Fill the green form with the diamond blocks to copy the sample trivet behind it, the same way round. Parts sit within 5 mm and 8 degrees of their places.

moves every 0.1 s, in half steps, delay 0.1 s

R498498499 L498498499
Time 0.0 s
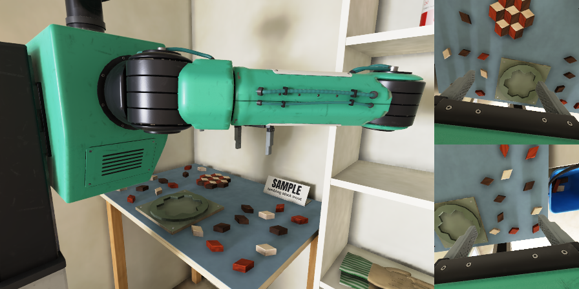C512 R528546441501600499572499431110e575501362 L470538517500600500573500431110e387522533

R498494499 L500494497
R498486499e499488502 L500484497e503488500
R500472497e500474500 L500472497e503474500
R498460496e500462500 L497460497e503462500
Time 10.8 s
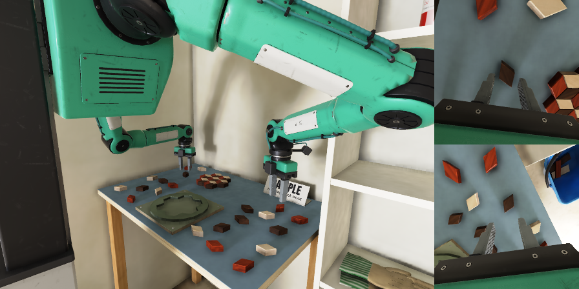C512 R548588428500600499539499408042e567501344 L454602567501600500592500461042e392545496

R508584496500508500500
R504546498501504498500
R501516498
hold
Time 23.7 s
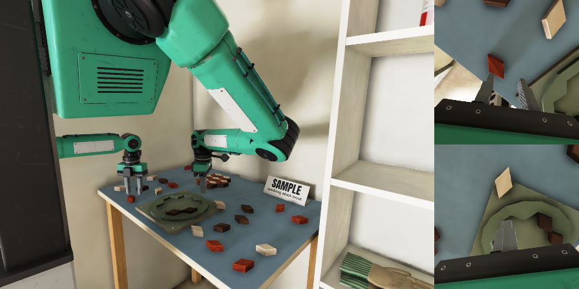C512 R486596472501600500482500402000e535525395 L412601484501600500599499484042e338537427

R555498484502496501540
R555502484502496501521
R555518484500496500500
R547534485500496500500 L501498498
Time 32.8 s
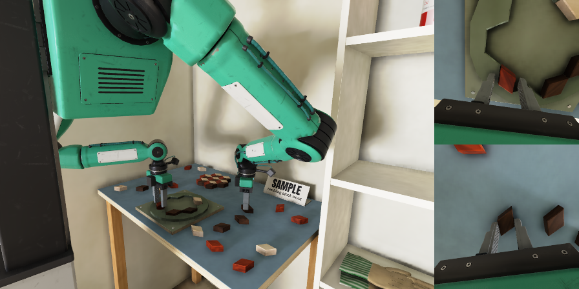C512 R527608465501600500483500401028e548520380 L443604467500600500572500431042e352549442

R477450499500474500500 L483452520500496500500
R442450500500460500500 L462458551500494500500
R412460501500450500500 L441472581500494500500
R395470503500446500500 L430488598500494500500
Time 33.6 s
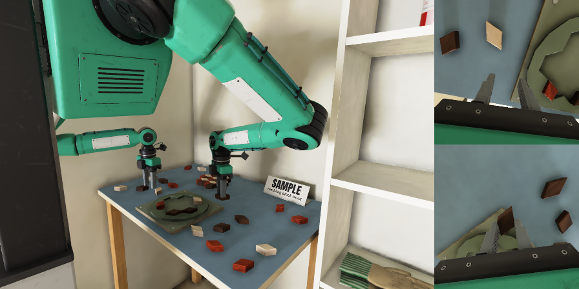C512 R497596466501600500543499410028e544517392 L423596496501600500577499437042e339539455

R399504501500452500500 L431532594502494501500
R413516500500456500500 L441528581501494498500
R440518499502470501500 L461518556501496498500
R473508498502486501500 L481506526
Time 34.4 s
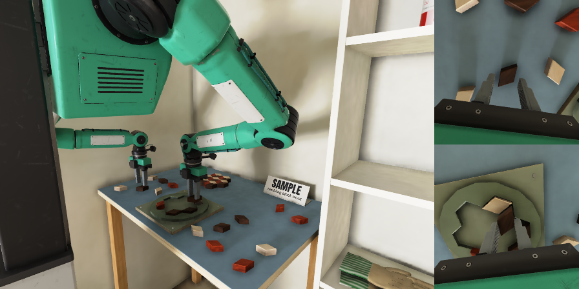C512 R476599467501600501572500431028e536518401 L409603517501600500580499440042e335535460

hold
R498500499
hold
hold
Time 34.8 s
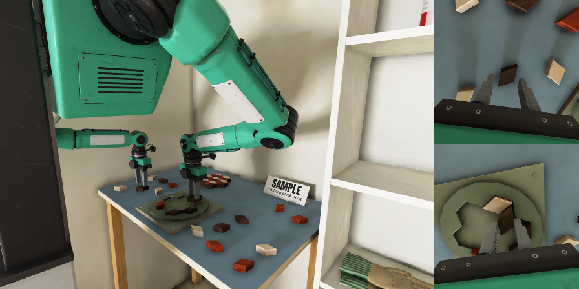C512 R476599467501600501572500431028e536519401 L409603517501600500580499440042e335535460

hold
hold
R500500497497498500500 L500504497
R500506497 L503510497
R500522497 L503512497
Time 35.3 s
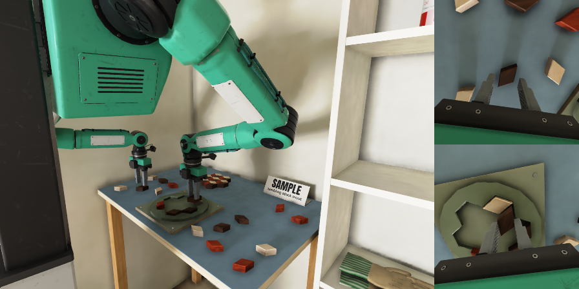C512 R476599467501600499573499431028e535519402 L409604517501600500580499440042e335536460

R501536496 L500512497
R503528497 L498510496
R504510498 L500506497
L500502497
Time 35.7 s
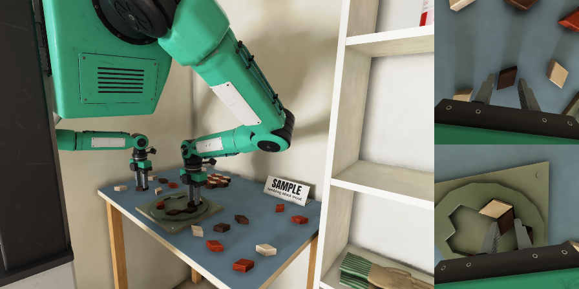C512 R476605467501600499573499431028e534521401 L409607517501600500580499440042e336536460

hold
hold
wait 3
R501498496
hold
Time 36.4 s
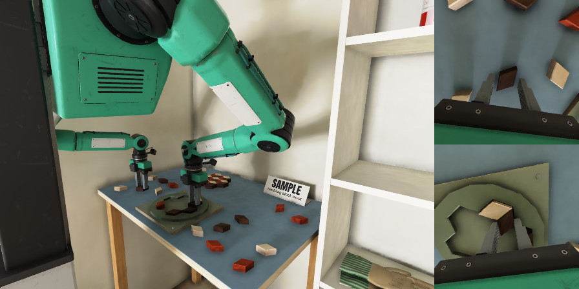C512 R476605467501600499573499431028e534520401 L409607517501600500580499440042e336536460

hold
hold
R503500497500500500514 L501498498502498501460
L501498498502498501460
L500498497500500500466
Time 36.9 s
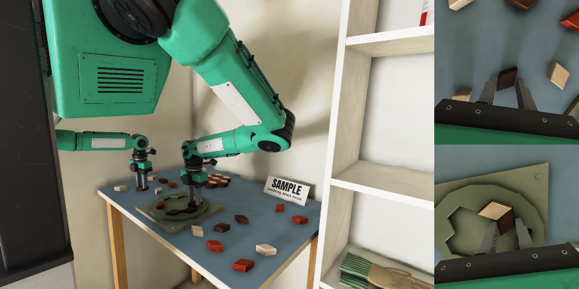C512 R477605467501600499573499431042e534520401 L409607517500600501581500441028e336537460

hold
R498484496500502500500 L500486497
R500462494500506500500 L501464496
R518452479500512500500 L511448481500502500500
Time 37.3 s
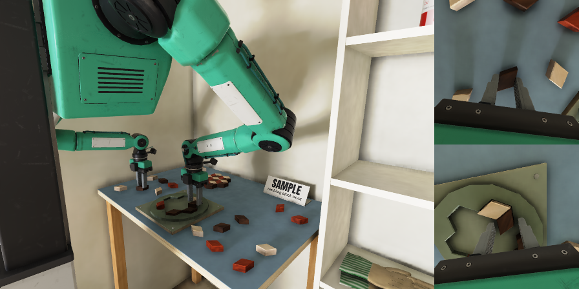C512 R477602467501600499571499430042e535519401 L409604517501600500580500441028e335536460

R544458451500516500500e551488452 L529448457500504500500
R568474424500520500500e566492422 L547458432500506500500
R581488408500522500500e568492405 L557470420500506500500
R587498404501522498500 L560482417500504500500
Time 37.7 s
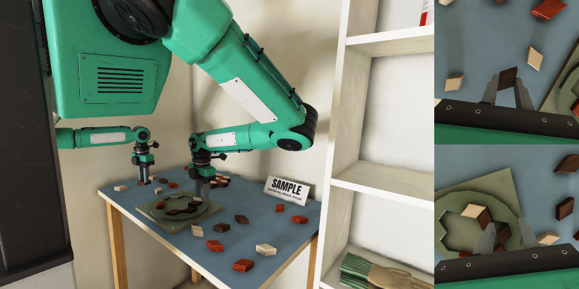C512 R489596453500600499561499421042e548517386 L417595505501600501578500438028e336537458

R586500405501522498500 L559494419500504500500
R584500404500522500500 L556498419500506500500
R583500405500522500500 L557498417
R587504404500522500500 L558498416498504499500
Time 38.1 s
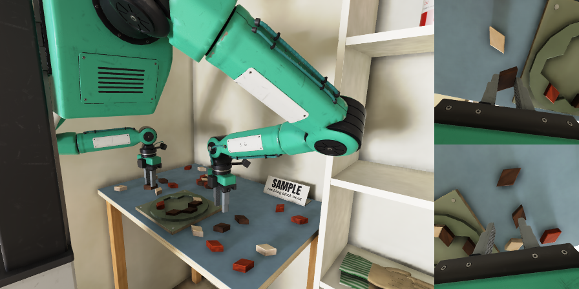C512 R506596433501600500548500412042e559513363 L430595488500600501576500435028e343543452

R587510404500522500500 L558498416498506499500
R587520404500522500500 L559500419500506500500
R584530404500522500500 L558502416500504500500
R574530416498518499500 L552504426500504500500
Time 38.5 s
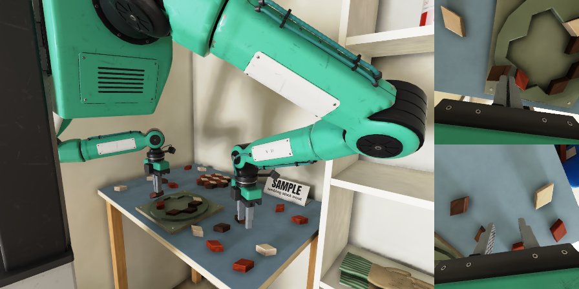C512 R524600413500600500533500406042e564507338 L442595471500600501574500433000e352548446

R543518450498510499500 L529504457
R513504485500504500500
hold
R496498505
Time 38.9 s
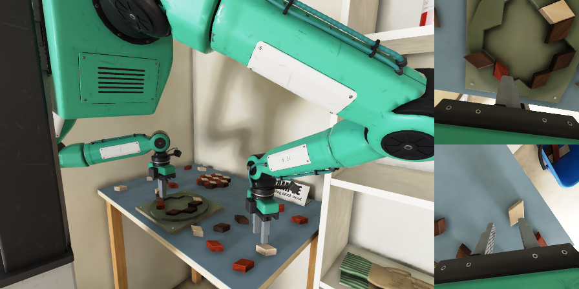C512 R530602407500600500528500404042e564505332 L446596465500600501573500432000e355550443

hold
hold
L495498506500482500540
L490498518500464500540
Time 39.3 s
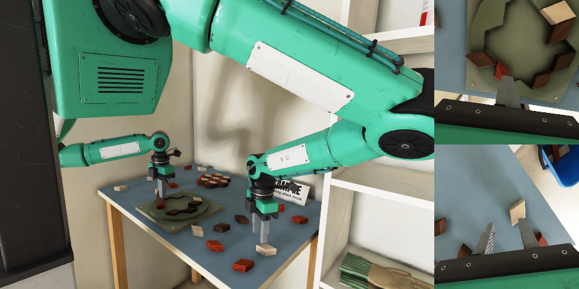C512 R530602407500600500528500404042e563505332 L446596466500600501576500435001e355550442

L487496521500456500540
L487496521500456500519
L487498521501456498500
L487498521501456498500
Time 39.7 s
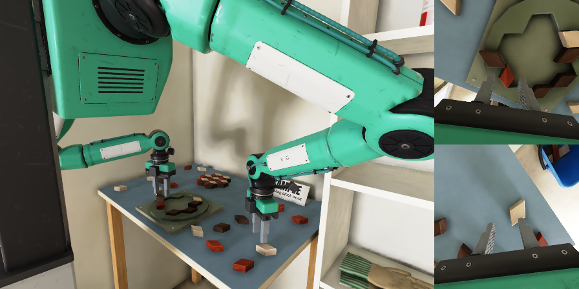C512 R530602407500600500528500404042e564505332 L443595471501600500593500462042e358550434

L487496521500454500500
L487498521500456500500
L487504521500458500500
L489510519500460500500
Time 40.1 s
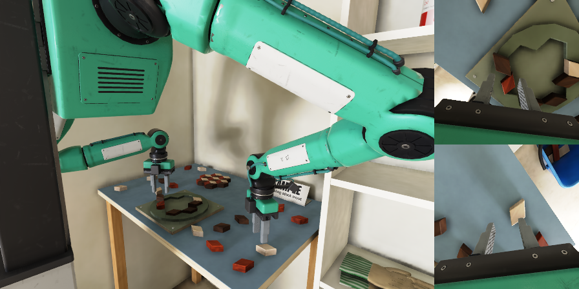C512 R530602407500600500528500404042e564505332 L441595475501600500600499493042e362551426

L490512518500462500500
L491510516502466501500
L492506512502478501500
hold
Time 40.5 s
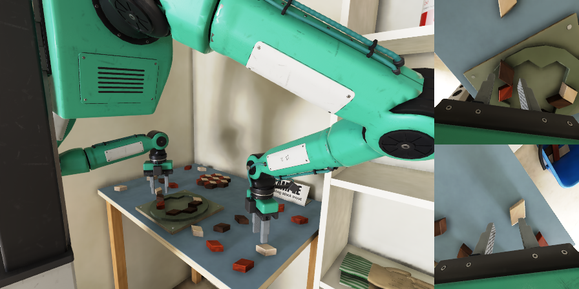C512 R530602407500600500528500404042e564505332 L440597478500600501599500517042e366551421

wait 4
L497500500
hold
hold
hold
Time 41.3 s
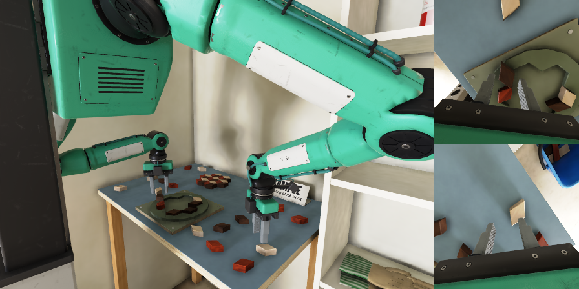C512 R530602407500600500528500404042e564505332 L440598479500600501599500517042e366551421

L497506500
L497512500498498499500
L497514500
L497512500
L497510500
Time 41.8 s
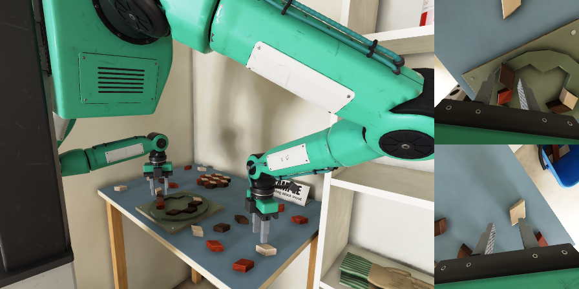C512 R530602407500600500528500404042e564505332 L440600479501600500598499518042e366551420

L498508499
L498504499
hold
L497500500
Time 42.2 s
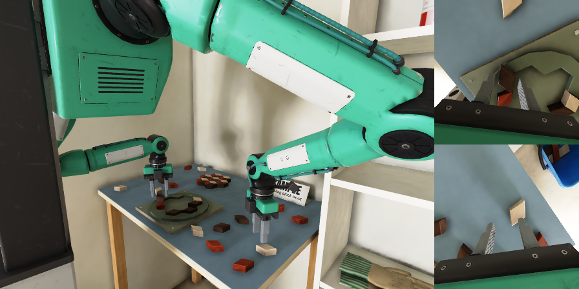C512 R530602407500600500528500404042e564505332 L440602479501600500598499518042e366551420

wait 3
L498498499501500498460
L498498499501500498460
L497500500500500500468
L499500502
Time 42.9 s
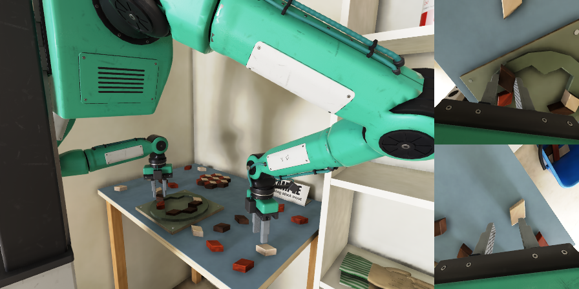C512 R530602407500600500528500404042e564505332 L440602479501600501598499518028e366551420

L499486502500496500500
L498464499500486500500
R500498497500502500500 L502458491500470500500e525500474
R502500494 L510474479500452500500e541498451
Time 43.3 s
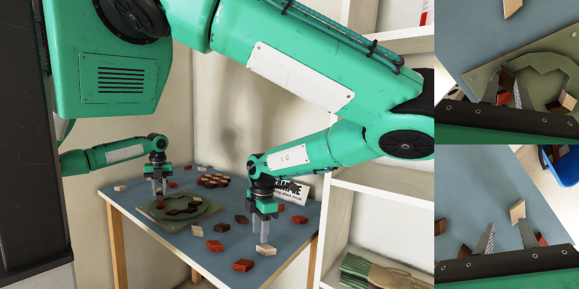C512 R530602407500600500528500404042e564505332 L440597479501600500597499524028e369551417

R505502491500502500500 L513490469500442500500e550494438
R506502490500502500500 L517496465500438500500e530492455
R508500488 L518498463500438500500e509492477
R506500490500502500500 L517500465500438500500e503494484
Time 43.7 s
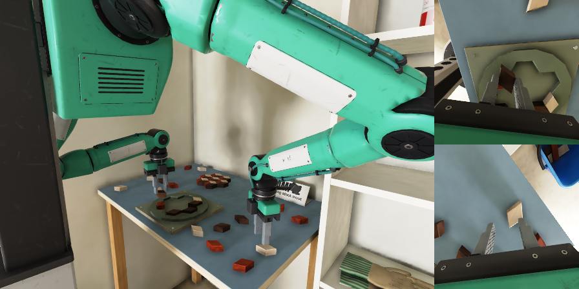C512 R532603405500600500527500404042e563505330 L443595472501600501579499562028e375549408

R505502491 L517502465500438500500e498496487
R506502492500504500500 L518508463500438500500e491496498
R508502491 L516512466498442499500e486498504
R506502492 L512512471498448499500e493498499
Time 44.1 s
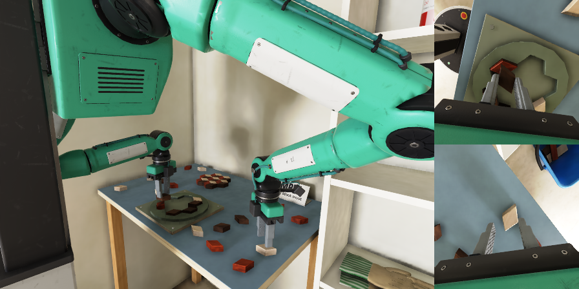C512 R533603403500600500525500403042e563504328 L447596465500600501544499590028e373548407

R502500494 L507508480498464499500e502498491
L503502490500482500500
L500500497
hold
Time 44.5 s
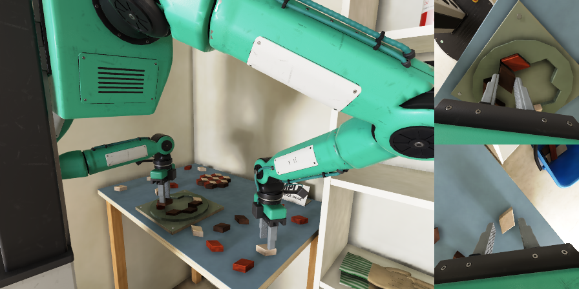C512 R534604402500600500525500403042e563504327 L449598461500600501524499597028e374548405

hold
hold
hold
R495498503
hold
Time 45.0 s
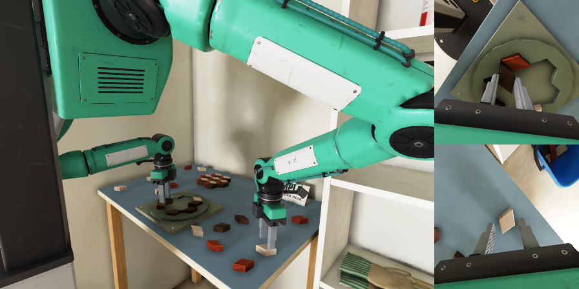C512 R534604402500600500525500403042e563504327 L449598461500600501524499597028e374548405

hold
hold
R496504499 L496504502
R495510496500502500500 L496510502
R495514496 L496520502
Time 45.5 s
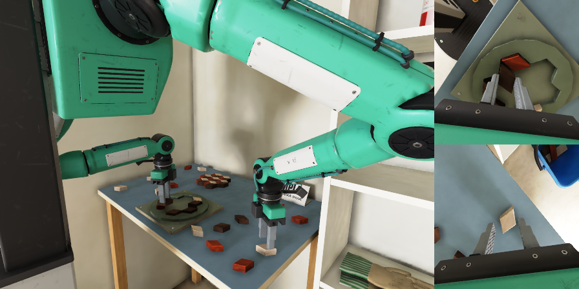C512 R534604402500600500525500403042e563504327 L449598461500600501524499597028e374548405

R497514497 L497528500
R497512500 L496522499
R499508502 L496510499
L494502500
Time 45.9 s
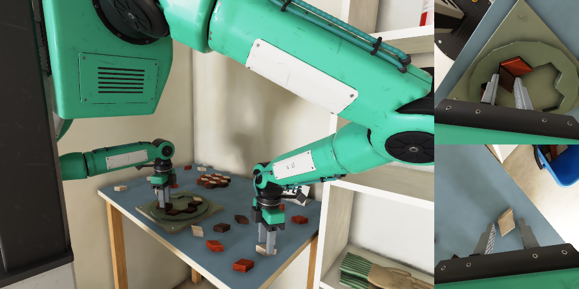C512 R533607402500600500524500403042e562506328 L448603461500600501524499597028e373548405

R497500500
hold
hold
R497498500500500497460 L498500499500500500514
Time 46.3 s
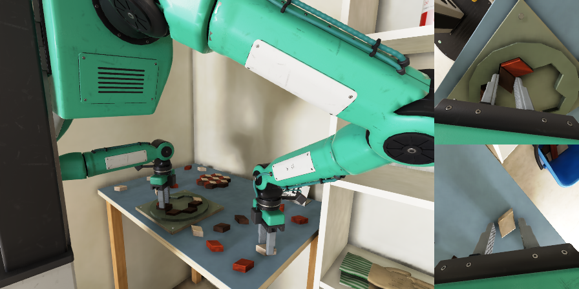C512 R533608402500600500524500403042e562506328 L448603461500600501524499597028e373548405

R497498500500500497460
R497498500500500500468 L497498500
hold
R498494499 L497496500
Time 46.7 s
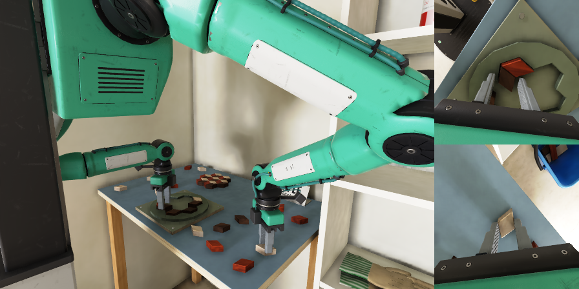C512 R533608402500600500524500403028e562506328 L448603461500600501524499597042e373548405

R496474502500502500500 L494476500
R491454508500506500500 L489456507e496500505
R467448530500512500500 L464458530e479502519
R438454555500516500500 L436474553500502500500e461502530
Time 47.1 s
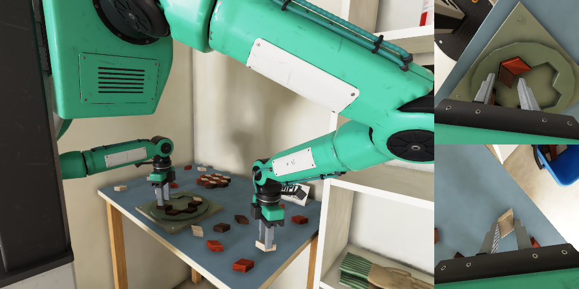C512 R533602403500600500521500402028e563504328 L447597462500600501524499597042e371548406

R418466578498518499500 L412488572500504500500e448498537
R410476584498518499500 L403496580500506500500e441494542
R409488585500518500500 L402500582500506500500e438492545
R409494585502518501500 L400500580e440490546
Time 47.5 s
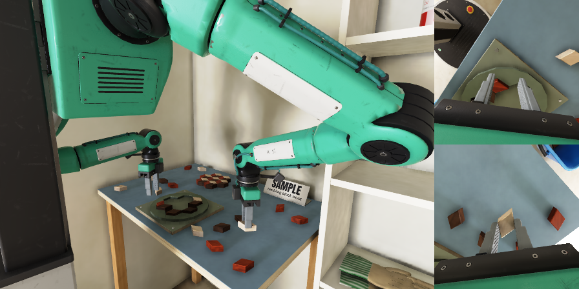C512 R516596419501600499508499400028e560513346 L429595477500600501527499596042e360547414

R409498583500520500500 L401498579502504501500e443486546
R409498583500520500500 L401500579502504501500e444484547
R410498584500518500500 L401508579500506500500
R410498584502518501500 L403516580
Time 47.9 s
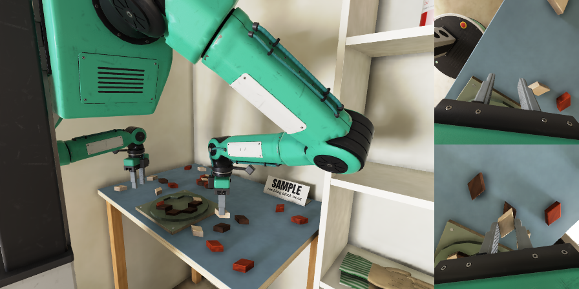C512 R498596437501600499494499400028e550523367 L409595494500600501530499595042e348543424

R410498584503518500500 L403524580500504500500
R413500581501518498500 L405530577502504501500e461482546
R422510570500516500500 L415530566502504501500e465482544
R438518555502514501500 L432524552502504501500
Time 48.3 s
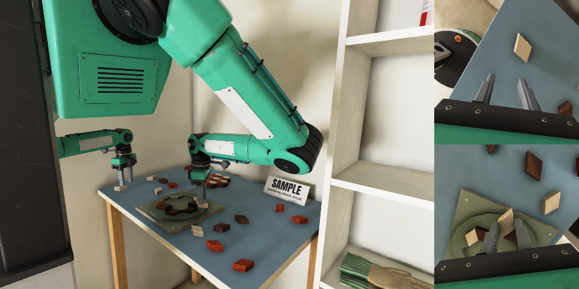C512 R480596455501600499481500402028e536529386 L390601512500600500533500594042e340540433

R467514530 L463512529
R489504507 L489500507
hold
hold
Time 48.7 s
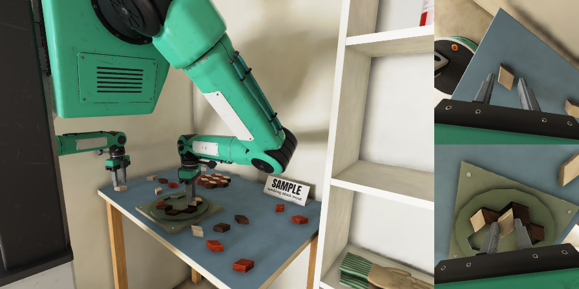C512 R474599461501600500476500403028e531531389 L383603517500600500534500594042e338539435

L498500499
hold
R500500500498500499500 L498502499
R503506497500502497500 L503506497
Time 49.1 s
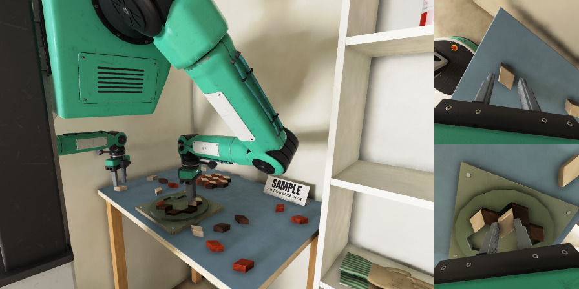C512 R474599461501600500477500403028e531531390 L383604517500600501534499594042e338539435

R504510495500502497500 L503510497
R504514495 L503510497
R503514497 L500510497
R500516497 L500508497
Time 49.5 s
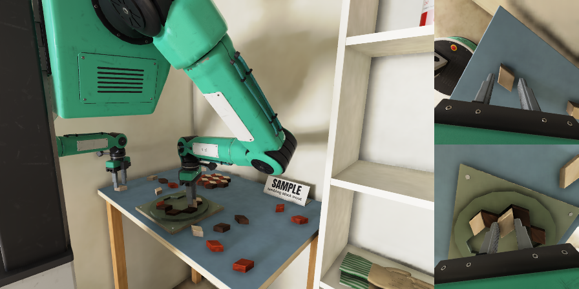C512 R475601461502600499476500403028e530531390 L383606517500600501534499594042e339540435

R500514497 L500506497
R501510498
R503504497
hold
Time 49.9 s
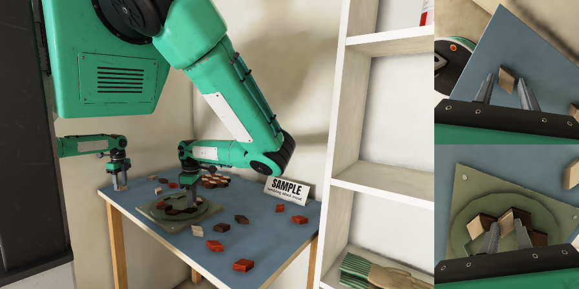C512 R475604461502600500476500403028e530532389 L383607517500600501534499594042e339540435

hold
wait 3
R504498495 L500496497
hold
hold
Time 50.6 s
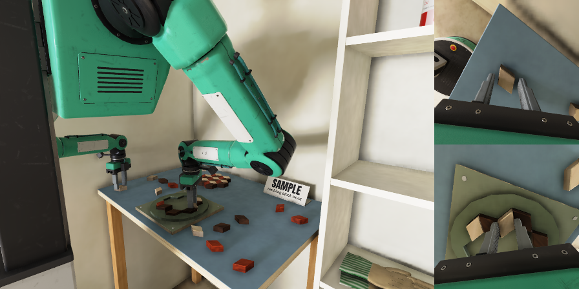C512 R475604460501600500476500403028e530532389 L383607517500600501534499594042e339540435

L501498496
hold
R503498497500500500514 L500498497500500500460
L500498497500500500460
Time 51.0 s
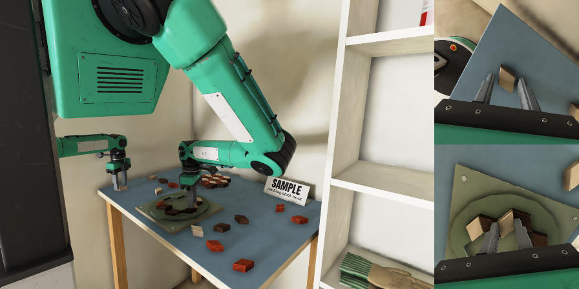C512 R475604460501600500476500403028e530532389 L383607517500600501534499594030e339540435

L500498497500500500470
L500498497
hold
hold
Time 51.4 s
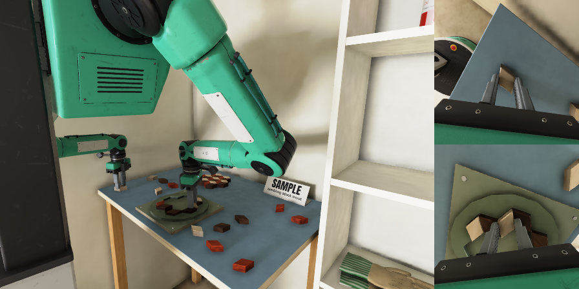C512 R475604460501600500476500403040e531532389 L383607517500600500534500594028e339540435

hold
hold
R500496497 L500496497
R501478496 L501478496
R503458490 L506456492500502500500
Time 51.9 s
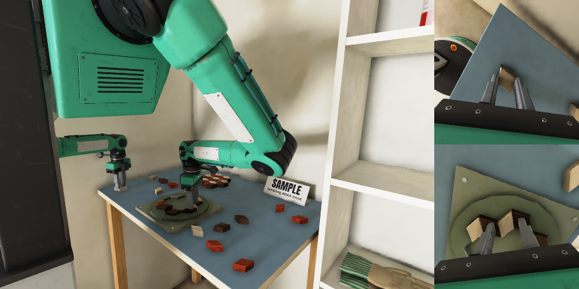C512 R475604460501600500476500403042e531531389 L383607517500600500534500594028e339540435

R520456462500502500500e530492471 L532446475500512500500
R540468429500504500500e546496440 L562450455500524500500
R555486405e557494415 L584464438500534500500
R562494393500502500500 L596476430500538500500
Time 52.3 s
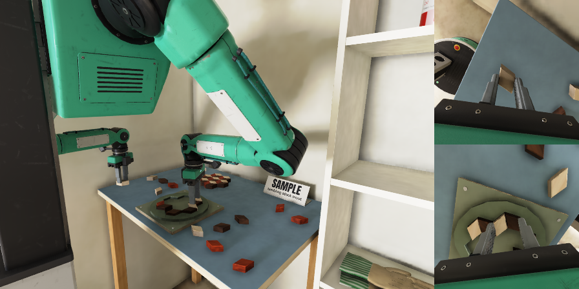C512 R480596451501600500474500403042e540530377 L392597511500600501545499589028e338539434

R562500390500504500500 L601486428500540500500e509506511
R559500390 L599494430498540499500e514512517
R561500392498502499500 L596498430498540499500e523518519
R562502390498502499500 L598500428498540499500e531526519
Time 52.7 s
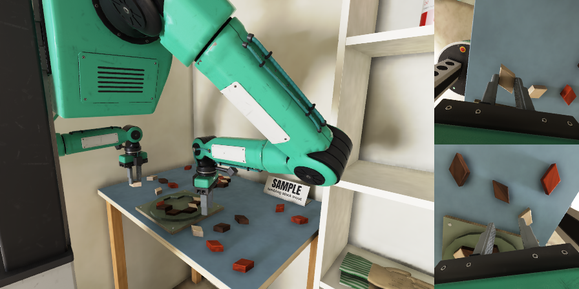C512 R493596428501600500473500404042e551525354 L412595496499600501569500573028e341541437

R562508390500504500500 L601498428500540497500e540528521
R563516388500504500500 L599498427498540499500e547532522
R562524390500504500500 L598498428500540500500e554532523
R561532392 L596500430500540500500e563534522
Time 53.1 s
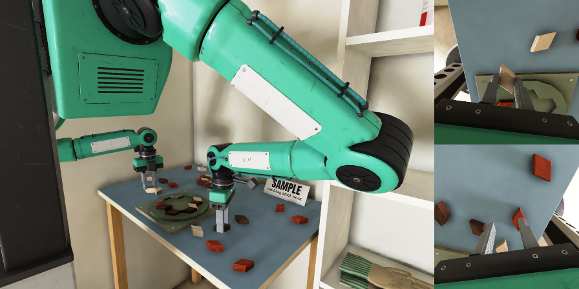C512 R506598405501600500470500405042e556516329 L433595481500600501587500550028e351547441

R552532405500502500500 L586510439498534499500e558528518
R543526421 L568518451498528499500e551524512
R525514455500502500500 L540516471498516499500e532514506
L515506489
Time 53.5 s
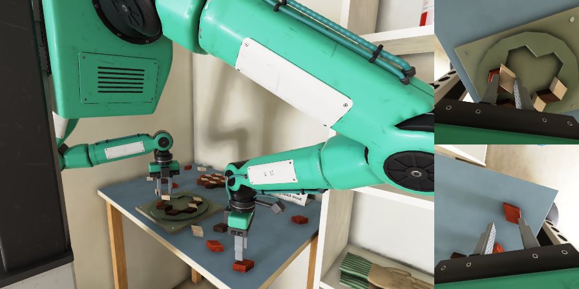C512 R516604387501600500469500405042e556509313 L450597469500600501596500529028e361552443

R497498500
hold
hold
hold
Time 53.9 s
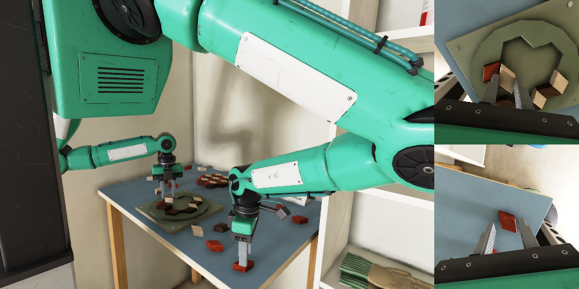C512 R517604386501600500468500405042e556509313 L451598469500600500596500528028e361552443

R497500500 L497500500
L496500502
hold
hold
